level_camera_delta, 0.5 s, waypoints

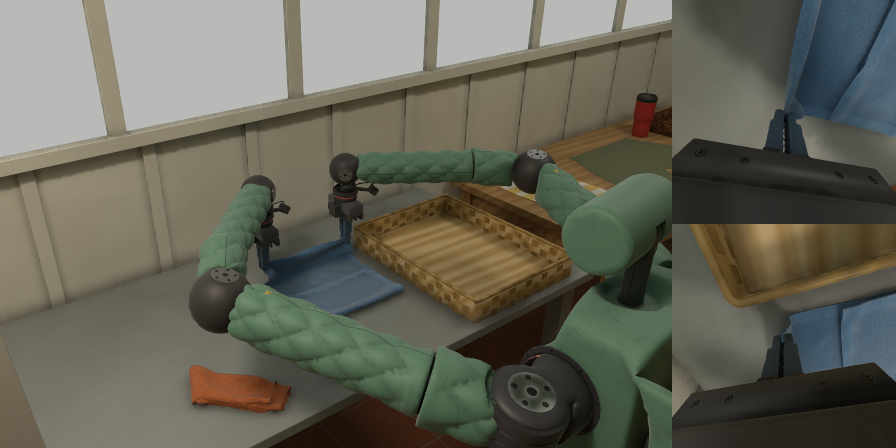R 12 861 1606, -1 100 1, 55 1 -83, 3. L -207 861 1460, 0 100 1, 56 1 -83, 4. Base. Camera 932, -1 46 89, 100 2 0

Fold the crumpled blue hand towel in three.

R555462417517500512497 L556464421517500512496 B500500500
